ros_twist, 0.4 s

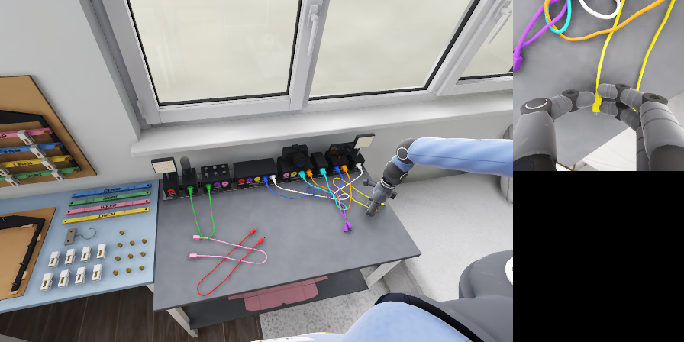R 575 -667 20, 0 -1 -100, 61 -79 1, 4, tips 0 -17 159, 15 7 160, -15 12 160. Base. Head -16 49. Camera 131 35 962, 63 -21 -75, -28 -96 3

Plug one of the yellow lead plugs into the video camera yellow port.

twist: {linear: {x: -0.044, y: 0.015, z: 0.210}, angular: {x: 0.07, y: 0.05, z: 0.61}}
gripper: {position: 0.000}
thumb: {thumb_x: 0.000, thumb_y: 0.000, thumb_z: 0.000}
index: {index_x: 0.000, index_y: 0.000, index_z: 0.000}
middle: {middle_x: 0.000, middle_y: 0.000, middle_z: 0.000}
cmd_vel: {linear: {x: 0.000, y: 0.000}, angular: {z: 0.000}}
head: {pan: 0.00, tilt: 0.00}
